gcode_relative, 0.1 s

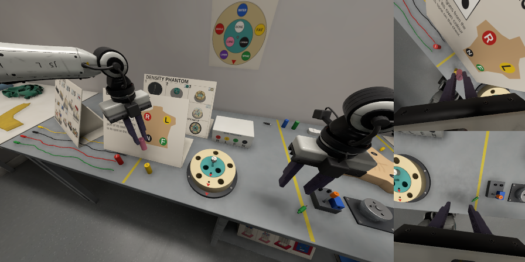R 339 -289 139, 0 0 -100, -32 -95 0, 56. L 502 209 170, 0 0 -100, 72 -69 0, 20. Base. Head 0 41. Camera 154 0 514, 75 0 -66, 0 -100 0

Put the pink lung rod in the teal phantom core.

T2 G91 G1 X-4.6 Y-23.7 Z-0.4 A-0.1 B0.1 C2.8 S8.3
